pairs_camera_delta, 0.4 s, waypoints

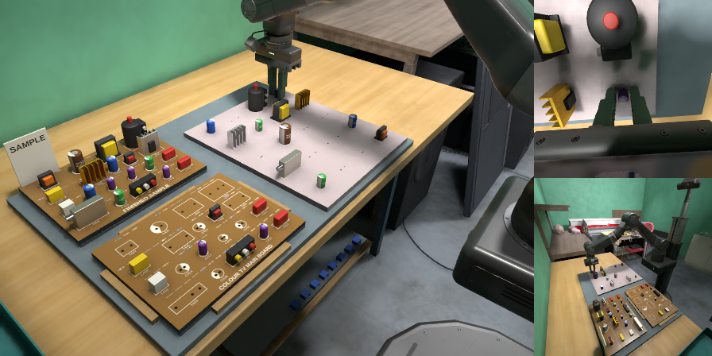R 26 -223 1102, -1 80 60, -76 -40 52, 19. Camera 1291, 1 -80 -60

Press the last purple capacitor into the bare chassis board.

position x=+0 y=-6 z=-5 rotation rx=+0.0 ry=-0.1 rz=+0.0 grip=-18
